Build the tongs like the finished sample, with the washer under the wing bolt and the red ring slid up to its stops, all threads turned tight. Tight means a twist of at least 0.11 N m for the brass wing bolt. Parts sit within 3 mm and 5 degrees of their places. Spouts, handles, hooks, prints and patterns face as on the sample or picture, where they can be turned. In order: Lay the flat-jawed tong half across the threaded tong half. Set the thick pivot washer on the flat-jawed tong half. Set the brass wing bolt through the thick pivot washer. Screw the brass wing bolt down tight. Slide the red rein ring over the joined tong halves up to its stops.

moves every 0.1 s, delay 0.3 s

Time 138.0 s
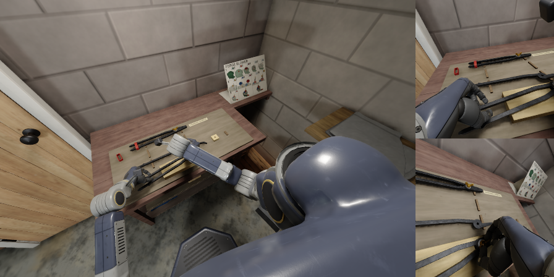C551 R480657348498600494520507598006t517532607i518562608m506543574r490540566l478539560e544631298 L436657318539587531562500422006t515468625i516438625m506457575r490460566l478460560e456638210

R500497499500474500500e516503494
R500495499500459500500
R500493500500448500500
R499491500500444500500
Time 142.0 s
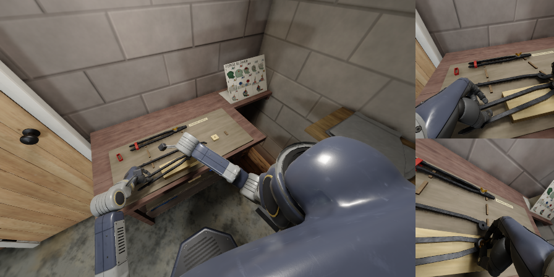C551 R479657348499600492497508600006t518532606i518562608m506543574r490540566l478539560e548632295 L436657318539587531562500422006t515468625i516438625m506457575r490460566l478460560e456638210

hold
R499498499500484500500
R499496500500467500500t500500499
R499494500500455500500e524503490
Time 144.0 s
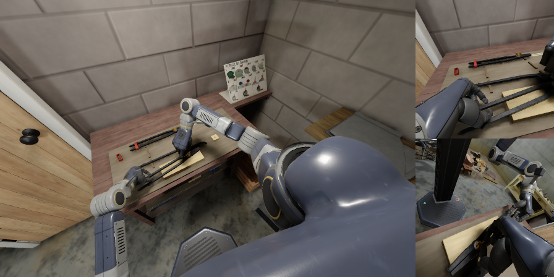C551 R478652348503600506466507406006t518532606i518562608m506543574r490540566l478539560e545603329 L436657318539587531562500422006t515468625i516438625m506457575r490460566l478460560e456638209

hold
R501500499
hold
hold
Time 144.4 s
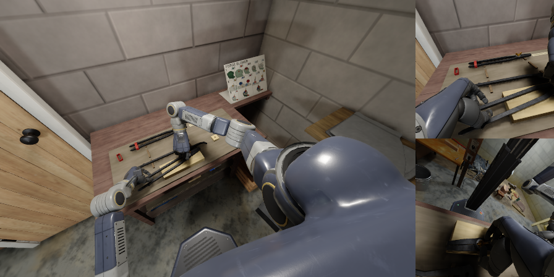C551 R478656348499600506518506402006t518532606i518562608m506543574r490540566l478539560e534598332 L436658318539587531562500422006t515468625i516438625m506457575r490460566l478460560e456638209

hold
hold
R499500498
hold
hold
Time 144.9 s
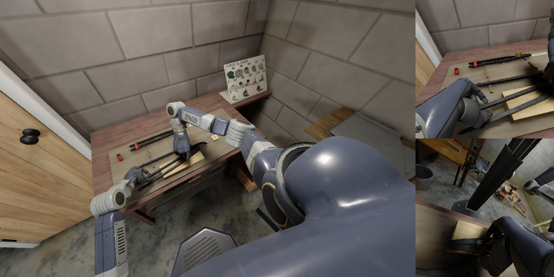C551 R478656348499600506518506402006t518532606i518562608m506543574r490540566l478539560e534598332 L436657318539587531562500422006t515468625i516438625m506457575r490460566l478460560e456638210

hold
R501501499500506500500
R501503500500515500500
R501502500500529500500e520510497
R500501500501542500500
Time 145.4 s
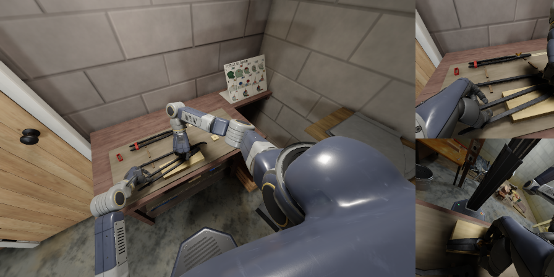C551 R477656347499600506518506402006t518532606i518562608m506543574r490540566l478539560e533598332 L436657318539587531562500422006t515468625i516438625m506457575r490460566l478460560e456638210

R501500500501549500500
R501499500500550501500
R502499499500550501500e534524477
R502499499500550500500
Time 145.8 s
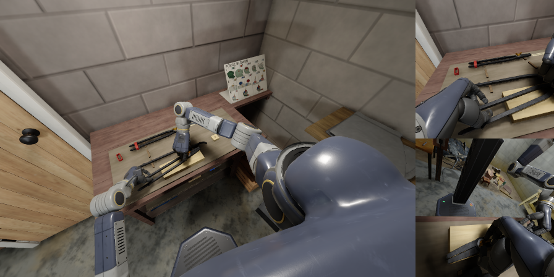C551 R478657348502600507477507403006t518532606i518562608m506543574r490540566l478539560e542602330 L436657317539587531562500422006t515468625i516438625m506457575r490460566l478460560e456638210

R501499499500550500500t501500500
R501499499500550500500
R501500499500550500500
R502500499500550500500t501500500
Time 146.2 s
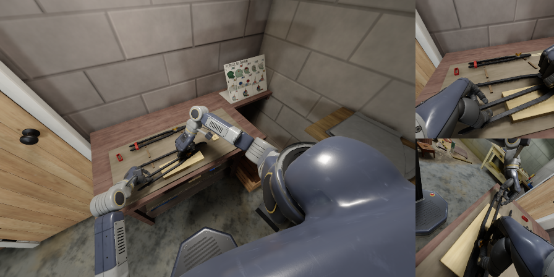C551 R478657348506600504416507446006t517532606i518562608m506543574r490540566l478539560e557614320 L436657318539587531562500422006t515468625i516438625m506457575r490460566l478460560e456638210

R501499498500550499500e497520469
R501499498500548499500
R501500499500540500500
R500500498500531500500
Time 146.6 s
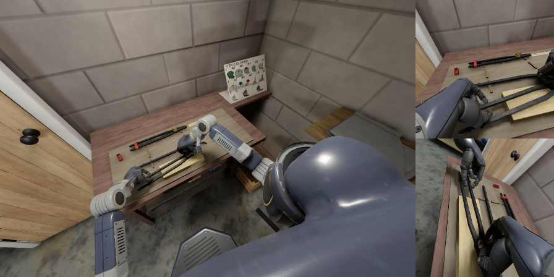C551 R479657348506600499402507518006t518531606i518562608m506543574r490540566l478539560e561626304 L436657318539587531562500422006t515468625i516438625m506457575r490460566l478460560e456638210

R500500498500524499500
R500500498500519499500
R500500498500516499500
R500500499500516500500
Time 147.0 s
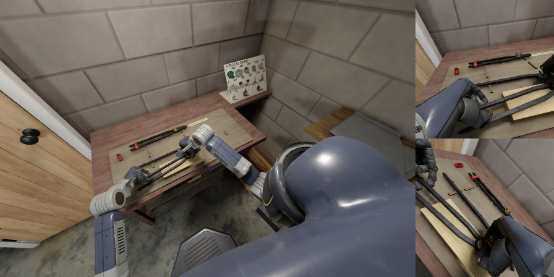C551 R479657348504600495430507571006t518531607i518562608m506543574r490540566l478539560e557631294 L436657318539587531562500422006t515468625i516438625m506457575r490460566l478460560e456638210

R501500499500516500500
R501500498500516499500t500501499
R500500498500516499500e495498507
R500500499500516500500
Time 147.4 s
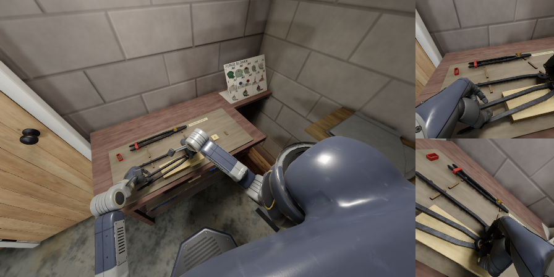C551 R479657348503600494452507588006t518531607i518562608m506543574r490540566l478539560e554633292 L436657318539587531562500422006t515468625i516438625m506457575r490460566l478460560e456638210

R500499499500516500500
R501499499500515500500
R501499499500510500500
hold
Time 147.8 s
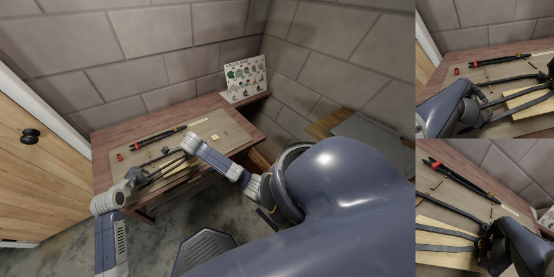C551 R479657348502600493475507597006t517531606i518562608m506543574r490540566l478539560e551632294 L436657318539587531562500422006t515468625i516438625m506457575r490460566l478460560e456638210

hold
hold
Rt501501500i500501500
R499499498500491500500
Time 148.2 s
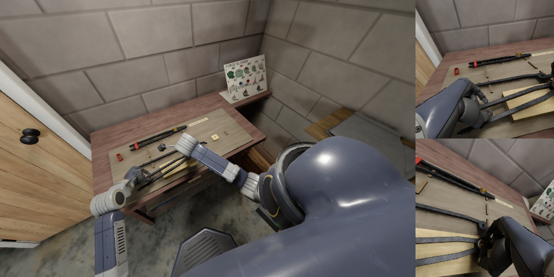C551 R479657348501600493490507599006t517531606i518562608m506543574r490540566l478539560e549632295 L436657318539587531562500422006t515468625i516438625m506457575r490460566l478460560e456638210

R498497498500476500500
R498495498500462500500i500499500e516499498
R499493498500451500500i500499500e521495506
R500492499500445500500t500499500e522489517
R500491500500442500500
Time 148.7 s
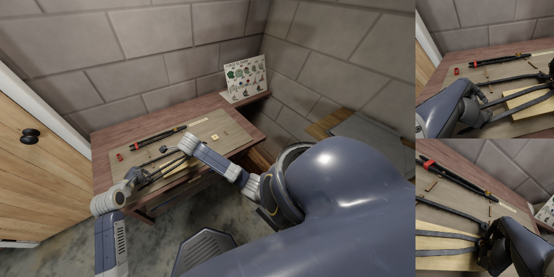C551 R479656347502600493473507596006t518532606i518563608m506543574r490540566l478539560e551632294 L436657318539587531562500422006t515468625i516438625m506457575r490460566l478460560e456638210

R499492500500442501500
R499493500499442501500
R499495499499442500500
R499497498499443500500
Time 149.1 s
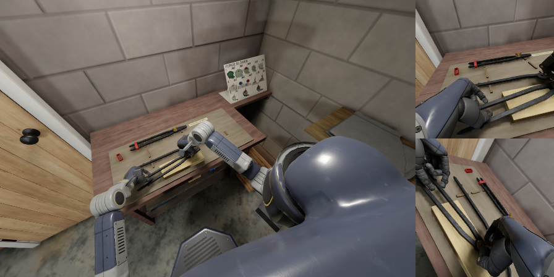C551 R478653347507600497413508548006t518532606i518562608m506543574r490540566l478539560e560628301 L436657318539587531562500422006t515468625i516438625m506457575r490460566l478460560e456638210

R499498498499443501500
R499498498500442501500
R499499497500442501500
R499499497500443500500e461468525
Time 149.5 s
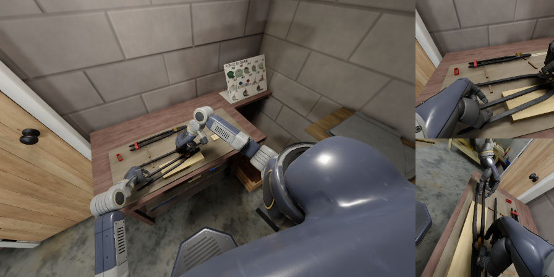C551 R478652347508600502407508464006t518531606i518562608m506543574r490540566l478539560e559616317 L436657318539587531562500422006t515468625i516438625m506457575r490460566l478460560e456638210

R499499498500443500500
R500499498500442500500
R501504497500448500500
R501512498500459500500
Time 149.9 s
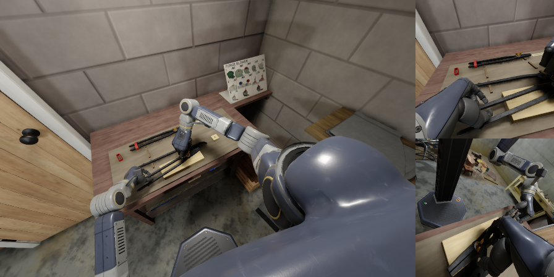C551 R478652347503600506467507406006t518531606i518562608m506543574r490540566l478539560e545603330 L436657318539587531562500422006t515468625i516438625m506457575r490460566l478460560e456638210

R501513499500474500500e484493500
R501507499500488500500
hold
hold
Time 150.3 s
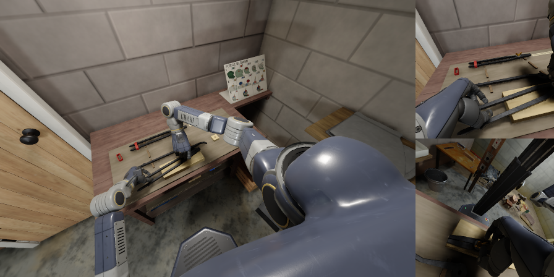C551 R478654346497600506541507409006t518531606i518562608m506543574r490540566l478539560e531595332 L436657318539587531562500422006t515468625i516438625m506457575r490460566l478460560e456638210

hold
R500501499500505500500
R500503499500509500500
R501502500500514501500
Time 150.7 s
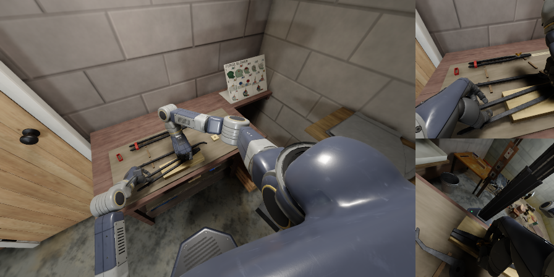C551 R478656346497600506551506414006t518531606i518562608m506543574r490540566l478539560e529594333 L436657317539587531562500422006t515468625i516438625m506457575r490460566l478460560e456638210

R501500500501517501500
R500500499500518500500
R500500499500518500500
R500499499500514500500
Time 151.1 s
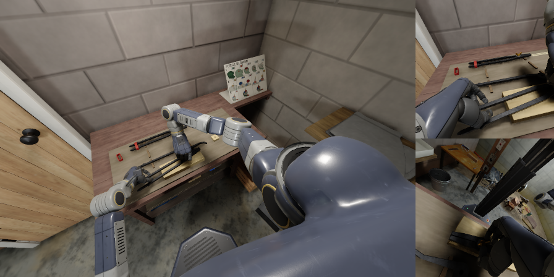C551 R478657347497600506536507407006t518531606i518562608m506543574r490540566l478539560e531596332 L436657318539587531562500422006t515468625i516438625m506457575r490460566l478460560e456638210

R500499499500509500500
R500499499500506500500
R501499499500506500500
R501499499500506500500t500501500
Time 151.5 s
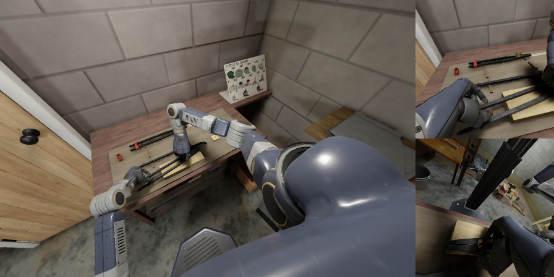C551 R477657347499600507514507401006t518531606i518562608m506543574r490540566l478539560e534598332 L436657318539587531562500422006t515468625i516438625m506457575r490460566l478460560e456638210

R500499499501507500500
R500499499501511500500t500501500
R501500500500516500500e511504499
R501500500500519501500
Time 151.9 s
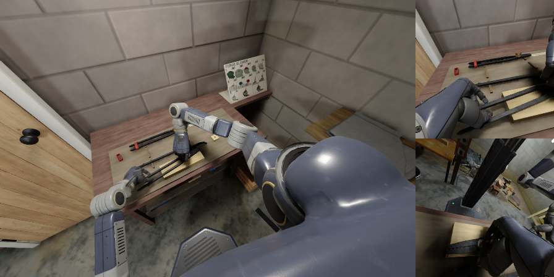C551 R478657347500600507505507400006t518531606i518563608m506543574r490540566l478539560e536600331 L436657318539587531562500422006t515468625i516438625m506457575r490460566l478460560e456638210

R501499499500519500500
R501499499500519500500
R500499500500519500500
R500499500500518500500
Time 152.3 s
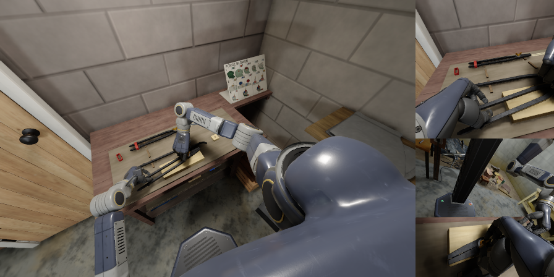C551 R478657347502600507480507402006t517532606i518563608m506543574r490540566l478539560e541602330 L436657318539587531562500422006t515468625i516438625m506457575r490460566l478460560e456638210

R501500500500518500500
R501500500500519500500e514507493
R501499499500519501500i500499499
R501499499501518501500
